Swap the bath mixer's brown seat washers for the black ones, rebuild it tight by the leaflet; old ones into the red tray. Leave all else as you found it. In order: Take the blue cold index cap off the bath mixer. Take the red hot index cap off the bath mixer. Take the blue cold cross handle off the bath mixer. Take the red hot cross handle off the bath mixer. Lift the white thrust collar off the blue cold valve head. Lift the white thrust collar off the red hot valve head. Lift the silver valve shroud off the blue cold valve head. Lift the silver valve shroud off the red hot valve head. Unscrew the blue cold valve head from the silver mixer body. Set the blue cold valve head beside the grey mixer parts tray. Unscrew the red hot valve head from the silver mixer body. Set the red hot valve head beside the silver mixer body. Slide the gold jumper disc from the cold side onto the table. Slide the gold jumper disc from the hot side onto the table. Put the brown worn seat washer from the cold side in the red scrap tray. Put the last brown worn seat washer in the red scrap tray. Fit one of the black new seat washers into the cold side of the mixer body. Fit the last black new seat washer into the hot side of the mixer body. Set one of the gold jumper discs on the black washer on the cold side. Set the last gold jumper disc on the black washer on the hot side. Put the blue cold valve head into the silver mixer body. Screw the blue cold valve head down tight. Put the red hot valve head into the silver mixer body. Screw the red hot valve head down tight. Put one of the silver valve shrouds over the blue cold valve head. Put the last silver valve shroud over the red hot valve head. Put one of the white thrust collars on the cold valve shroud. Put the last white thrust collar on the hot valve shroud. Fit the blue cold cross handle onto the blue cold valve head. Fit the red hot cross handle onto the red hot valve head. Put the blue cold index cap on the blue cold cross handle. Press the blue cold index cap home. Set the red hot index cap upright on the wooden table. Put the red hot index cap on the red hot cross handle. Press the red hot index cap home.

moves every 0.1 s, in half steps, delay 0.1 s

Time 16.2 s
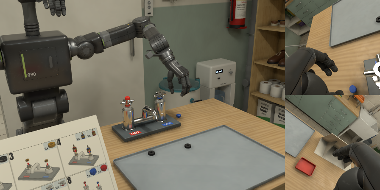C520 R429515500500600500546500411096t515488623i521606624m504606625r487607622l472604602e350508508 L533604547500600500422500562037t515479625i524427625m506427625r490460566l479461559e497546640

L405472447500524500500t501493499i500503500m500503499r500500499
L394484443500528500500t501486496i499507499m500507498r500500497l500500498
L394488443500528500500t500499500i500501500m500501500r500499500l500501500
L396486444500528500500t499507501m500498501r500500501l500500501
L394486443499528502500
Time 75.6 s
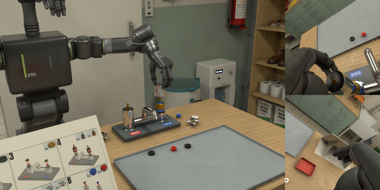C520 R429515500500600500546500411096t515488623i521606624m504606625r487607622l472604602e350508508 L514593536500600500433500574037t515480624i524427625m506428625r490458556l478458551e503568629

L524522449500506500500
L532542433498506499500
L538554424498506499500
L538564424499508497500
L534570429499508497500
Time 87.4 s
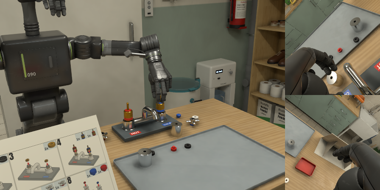C520 R429516500500600500546500411096t515488623i521606624m504606625r487607622l472604602e350508508 L511601523501600500468501595043t515482624i524424625m506424625r490460567l478461559e504573619

L514490569
L508492546
L503496521
L498498506
hold
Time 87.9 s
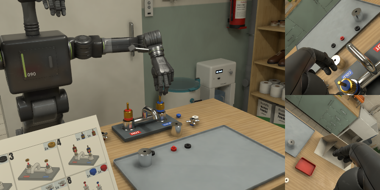C520 R429515500500600500546500411096t515488623i521606624m504606625r487607622l472604602e350508508 L514600536500600500467500594043t515482624i524424625m506424625r490460566l478461559e501569635

hold
hold
L496512499
L494528498
L494552498
L496564499
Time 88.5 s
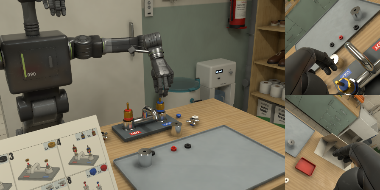C520 R429515500500600500546500411096t515488623i521606624m504606625r487607622l472604602e350508508 L513603536500600500467500594043t515482624i524424625m506424625r490460566l478461559e501569635

L496560499
L497542501t500497500i500503500m500502500
L497520501t500492500i500508500m500508500
Lt500488500i500512500m500511500
Lt500489500i500512500m500511500
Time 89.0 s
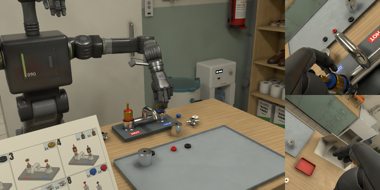C520 R429515500500600500546500411096t515488623i521606624m504606625r487607622l472604602e350508508 L513616536500600500467500594037t515479624i524427625m506427625r490460566l478461559e500570637

L497498501500494500500t500502500i500505500m500499500
L498498499500464500500t500493498i499503499m500504498
L498500499500430500500t502478494i498508497m500510496r500499498l501499498
L499498497501408498500t503468489i498513495m500516494r500500497
L503496499501398498500t504474491i498511496m499514495r500500497l501499497e514520435
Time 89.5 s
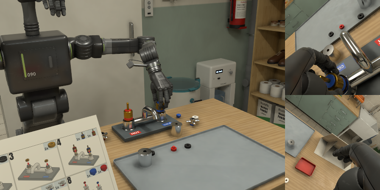C520 R429515500500600500546500411096t515488623i521606624m504606625r487607622l472604602e350508508 L513616535499600500446500584026t514474624i524435625m506430625r490460565l479461559e501571635

L507496500501392498500t509472490i497511496m499517494r500500497
L509496501501390498500t513469488i497511496m498519492r500500497l500500498
L507496504501394498500t513467487i497512496m498520492r500500497l500500498
L503496502500402500500m499517493r500500497l500500498e498518408
L500496500502414501500t503467486i498515495l500499498e499478421
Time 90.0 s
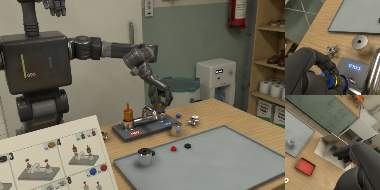C520 R429515500500600500546500411096t515488623i521606624m504606625r487607622l472604602e350508509 L514616535500600499400500508024t518473624i524436625m505432625r490460561l479460555e504578614

L500496500503426499500t500467486i498515495r500499497l500499498e501440436
L499496502503434499500e501422448
L501496503500440500500t500472490i497513496m500514495l500500499e495428456
L501496503500460500500t500488497i499505499m500506498r500500501e495452471
L499496502500490500500t501500500i501500500m500501500r500501501l500500501e497468493
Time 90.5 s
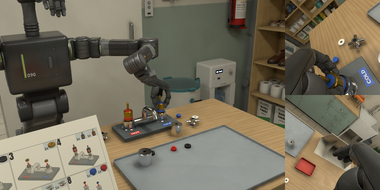C520 R429516499500600500546500411096t515488623i521606624m504606625r487607622l472604602e350508508 L514616535500600500416500446024t518473624i524436625m505432625r490459557l478459552e504566599

L497496501500538500500t501501500i501499500m500499500e504480527
L496496499499582502500t501501500i500498500m500498500
L494498501501606503500t500501500i500497500m500498500e508500589
L492496502500614500500t499504500i500495500m500496500r500500501
L492496502500616500500t497505500i499494500r500500502l501502502
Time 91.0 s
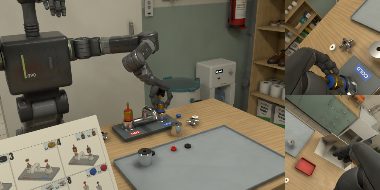C520 R429516500500600500546500411096t515488623i521606624m504606625r487607622l472604602e350508509 L514616535499600500401499483030t520476625i525433625m505430625r491460558l478459553e504561608

L492498502500616500500t496504500m501498500r500499504l500501504
L493496503497612501500t497501500i499497500r500500504
L495496504497608501500r500500504l500500503
L496494502497600501500t499499500r500501503
L497496501497592501500l500500502
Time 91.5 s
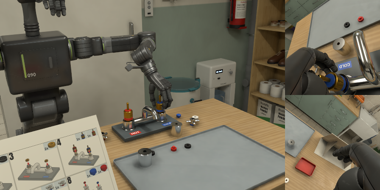C520 R429515500500600500546500411096t515488623i521606624m504606625r487607622l472604602e350508508 L513616536500600502439499579039t516480625i524427625m506427625r491460564l478460557e501565635

L499496502497586501500r499500502
L498496503497586501500
L499494502497586501500l501500501
L499496502499586502500e509492472
L501496503499592502500
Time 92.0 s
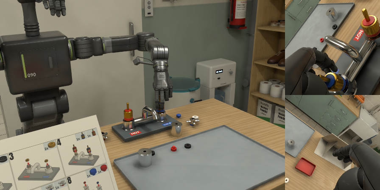C520 R429515500500600500546500411096t515488623i521606624m504606625r487607622l472604602e350508508 L513616536500600501504499600038t515480625i524427625m506427625r490460566l478460559e501566636

L499496502498598499500
L499500502500604500500
L499498502500606500500t500497500i500502500m500502500e512496405
L501496498499576502500t500491500i500507500m500508500
L502494494500538500500t500487500i500511500m500512500
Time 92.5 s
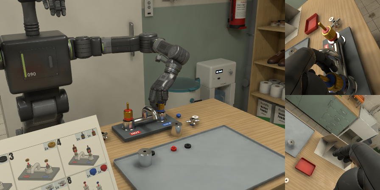C520 R429516500500600500546500411096t515488623i521606624m504606625r487607622l472604602e350508508 L513616537500600500579500561037t515479625i524427625m506427625r490460566l479460560e504565619

Lt500497500m500508500
Lt500488496i499503498m500504497r500500499l500500499
Lt501474490i498508496m500509494r500500497l500500497
Lt502468488i498511496m499512494
Lt501476493i499509498m500511496r500500497l501500497
